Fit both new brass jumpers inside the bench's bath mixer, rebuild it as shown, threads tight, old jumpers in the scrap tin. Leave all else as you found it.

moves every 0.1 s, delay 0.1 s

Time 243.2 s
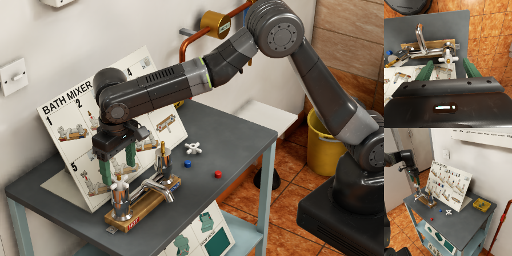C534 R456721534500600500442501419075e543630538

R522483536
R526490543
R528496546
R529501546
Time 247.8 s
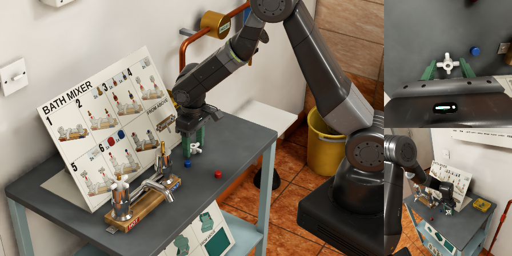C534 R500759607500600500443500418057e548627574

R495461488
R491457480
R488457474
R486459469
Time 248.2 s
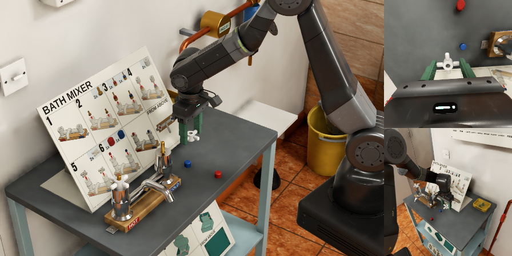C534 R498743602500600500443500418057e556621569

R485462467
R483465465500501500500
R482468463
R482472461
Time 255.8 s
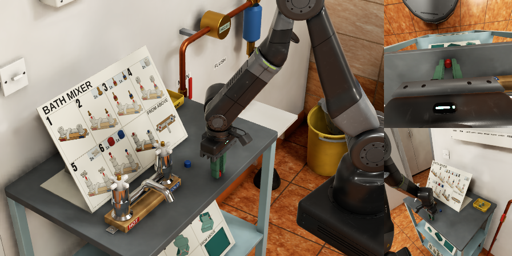C534 R517757578501600500442500419018e557619558

R484465488
R476462481
R470464477
R466468475
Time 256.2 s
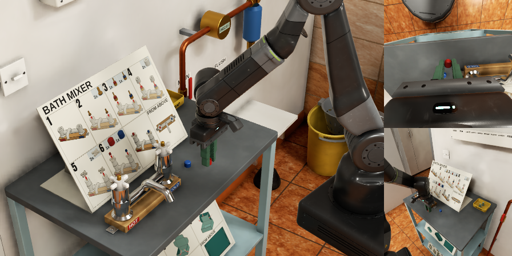C534 R509743572501600500442501419018e566614555

R464471474
R462473472
R461474471
R461476471
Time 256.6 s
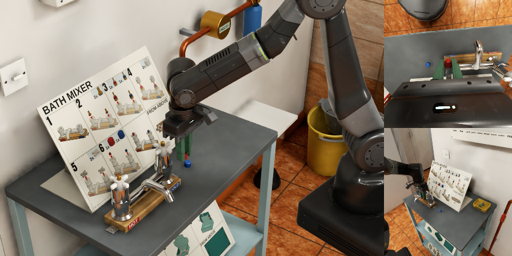C534 R492730560501600500442501419018e565615550

R461479472
R460480471
R460482470
R460485470
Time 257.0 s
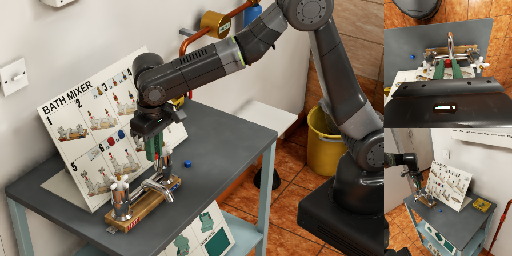C534 R474721547501600500442501419018e557619545

R461489471
R467497476
R476504482
R488509491
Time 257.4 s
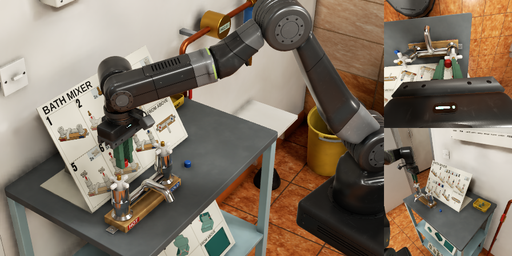C534 R458718535501600500442501419018e546627539

R497511498
R501508500
R501503500500500501500
hold
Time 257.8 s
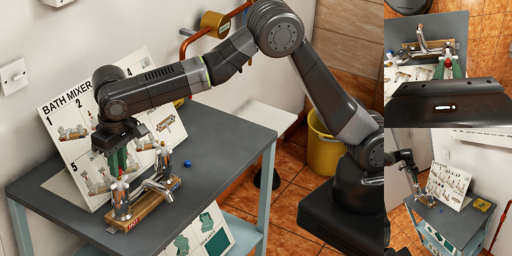C534 R456722534501600500442500419018e542630538

hold
R502500500
R502502500
R502505500
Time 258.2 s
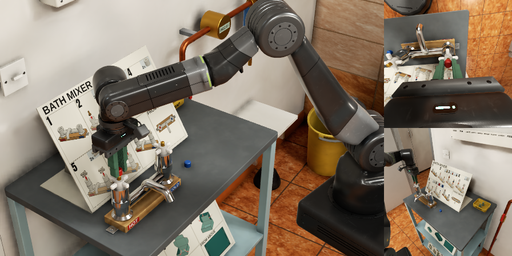C534 R456722534500600500442500419018e542630538

R501508500
R501509500
R502509501
R502507501
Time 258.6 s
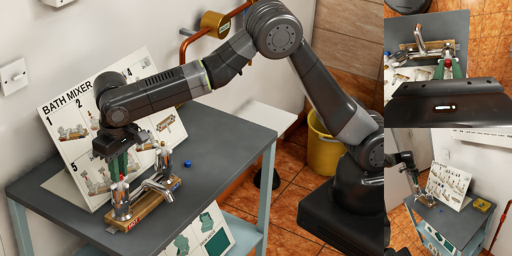C534 R456726534500600500442500419018e541631537

R501506501
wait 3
R501502501
R501498501
R501497501
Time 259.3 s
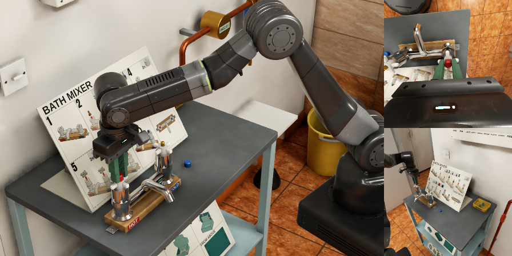C534 R456726534500600500442500419018e541631537

hold
hold
R501496501500500500518
hold
hold
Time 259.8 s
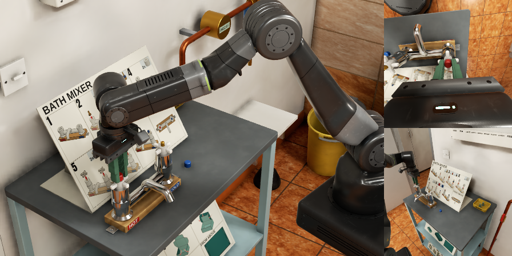C534 R456726534501600500442500419018e541631537

hold
hold
hold
hold
hold
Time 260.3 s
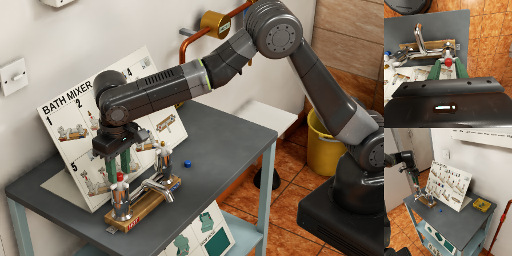C534 R456725534500600500442500419036e542631538

R502500500
hold
hold
R501493500
R501486501
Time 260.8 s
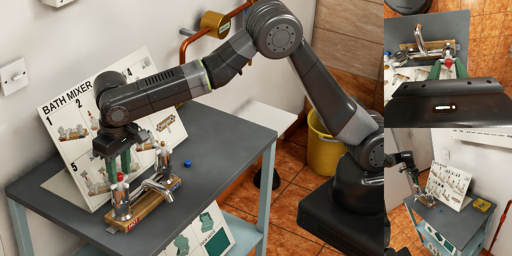C534 R456725534501600500442500419036e542631538

R505480505
R509477511
R517478522
R524481533
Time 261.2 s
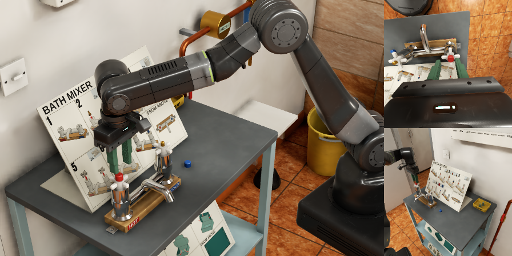C534 R458718536500600500442500419036e545628539

R529486540
R530491542
R531497542
R531501542
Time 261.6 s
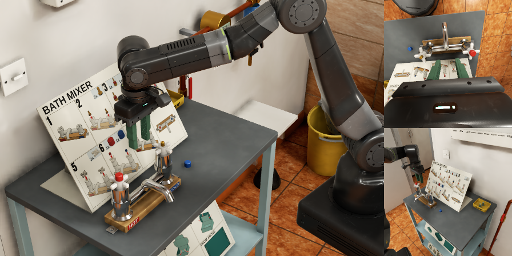C534 R469712552500600500442500419036e556620547

R531507542
R530512541
R529519538
R527525536
